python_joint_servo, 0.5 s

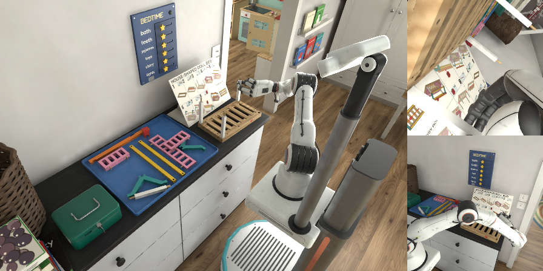R joints 58 57 72 49 115 102, 666 -435 166, 100 -1 1, 1 100 0, 12, tips 21 50 176, 33 83 178, 9 83 178, -14 61 80, -31 60 72. Torso joints 571. Base. Camera -156 869 1086, 49 -57 -67, -75 -66 2
arm.servo_j([1.019, 0.997, 1.256, 0.859, 2.004, 1.786])
arm.gripper.move(0.012)
arm.move_thumb(0.021, 0.050, 0.176)
arm.move_index(0.033, 0.083, 0.178)
arm.move_middle(0.009, 0.083, 0.178)
arm.move_ring(-0.014, 0.061, 0.080)
arm.move_little(-0.031, 0.060, 0.072)
torso.move(0.571)
base.move(0.000, 0.000, 0.000)

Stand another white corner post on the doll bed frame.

arm.servo_j([1.019, 1.003, 1.258, 0.860, 2.002, 1.780])
arm.gripper.move(0.011)
arm.move_thumb(0.021, 0.048, 0.176)
arm.move_index(0.034, 0.084, 0.178)
arm.move_middle(0.009, 0.084, 0.178)
arm.move_ring(-0.014, 0.061, 0.079)
